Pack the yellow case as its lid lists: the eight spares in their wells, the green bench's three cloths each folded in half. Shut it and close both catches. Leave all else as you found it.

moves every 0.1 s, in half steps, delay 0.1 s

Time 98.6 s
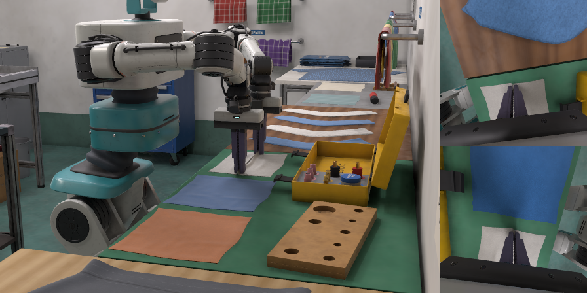C514 R511621651502600506405500531004e494533576 L528621702498600493595500470004e514537779

R500476500 L498478501
R500460500 L500460500
R500450500 L500450500
R500446500 L500446500
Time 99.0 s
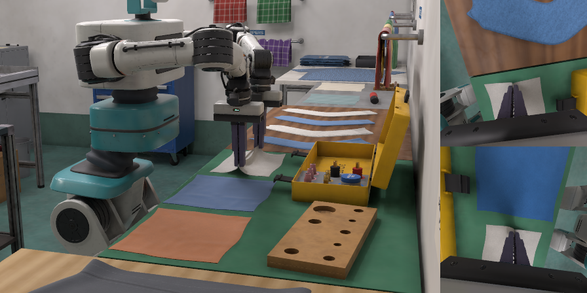C514 R511613651503600506405500531003e493529575 L527613702498600492595500470003e512535780

R500446500 L501446502501500502500
R502448499 L503448500
R507448496 L507448496
R517448493 L516448494502500499500e506474489
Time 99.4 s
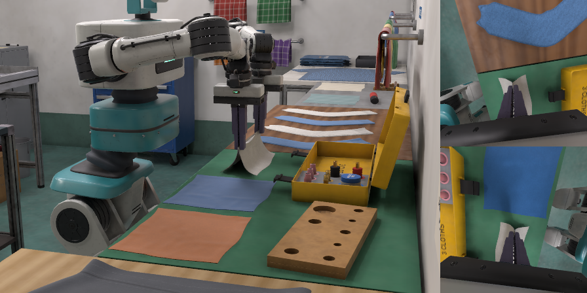C514 R512601651503600506405500531003e492523574 L528601702497600493595500470003e512532780

R525448489500498500500e490474495 L525448489500500497500
R536448484499498496500e489472494 L536448484499500496500
R549450481498500494500e492476497 L547450480499500496500
R560456477498500494500e493482498 L557456477498500494500
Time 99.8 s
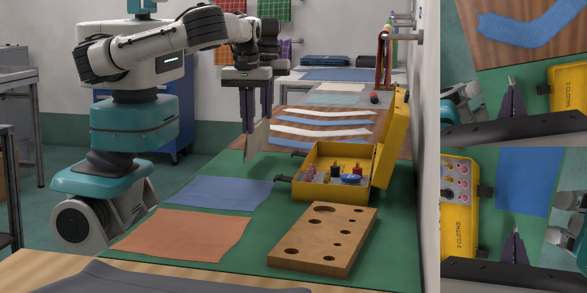C514 R520589647505600506405503530003e490518573 L536589699500600492595498470003e515526776

R563460474498498491500 L561462476498498491500
R564466473498498491500 L564466473498498491500
R567472473498500491500 L567472473498500491500
R570482471496500493500 L568482472498500491500
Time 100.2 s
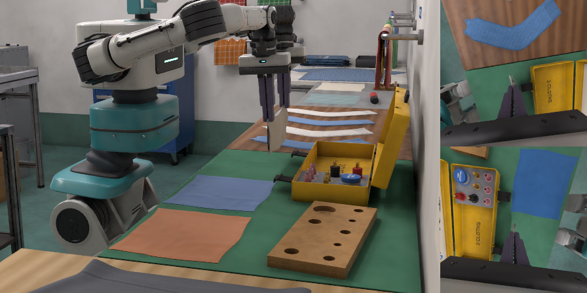C514 R534582642510599505405508529003e489516574 L550582693505599491595492470003e520523769

R573490471496498490500 L570490471496498490500
R573498471496498490500 L571496472496498490500
R573502471496500490500 L571502472498500489500
R574504472498500489500 L573504471498500489500e518494466
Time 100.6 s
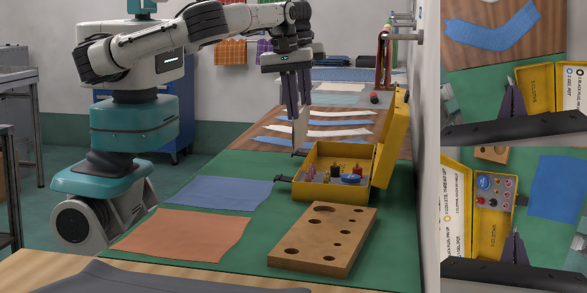C514 R550580635516599502405515528003e491517576 L565581687512599489595486471003e525523761

R573504474498500489500 L573504471496498490500
R570508473496500490500 L568508472496498490500
R567514476498500491500 L564516476496500490500
R558520481499498493500 L557520480
